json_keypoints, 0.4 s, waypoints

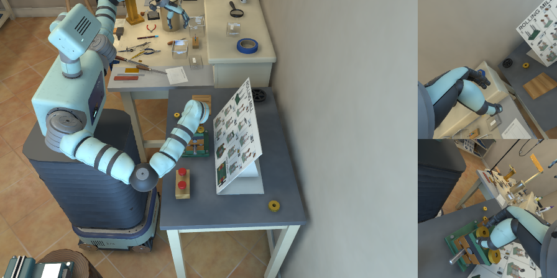R 465 -31 170, 1 0 -100, -38 93 -1, 12, tips 13 22 104, 12 56 105, 6 38 53. L 397 393 383, 0 0 -100, -98 -18 0, 48, tips 13 -9 104, 17 -69 106, 4 -70 105. Base. Camera 585 -910 1113, -3 66 -75, 100 4 0
{"right": {"points": [463.8, -31.3, 290.3, 471.3, -46.5, 170.4, 459.1, -16.5, 170.2], "thumb": [13.0, 21.9, 104.5], "index": [12.4, 56.2, 105.1], "middle": [5.6, 37.6, 52.8]}, "left": {"points": [396.9, 392.6, 502.6, 363.1, 387.1, 382.6, 430.4, 399.2, 382.6], "thumb": [12.7, -8.6, 104.4], "index": [17.3, -69.4, 105.6], "middle": [3.7, -69.8, 105.2]}, "base": [0.0, 0.0, 0.000]}

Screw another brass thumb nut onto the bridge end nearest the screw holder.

{"right": {"points": [464.4, -29.9, 288.8, 465.6, -41.7, 168.9, 465.3, -21.7, 168.6], "thumb": [13.0, 33.9, 101.5], "index": [14.4, 44.2, 102.1], "middle": [5.6, 37.1, 53.5]}, "left": {"points": [397.3, 392.8, 502.4, 363.4, 387.1, 382.4, 430.8, 399.3, 382.3], "thumb": [12.8, -8.7, 104.4], "middle": [3.7, -69.9, 105.2]}, "base": [-0.1, 0.0, 0.000]}
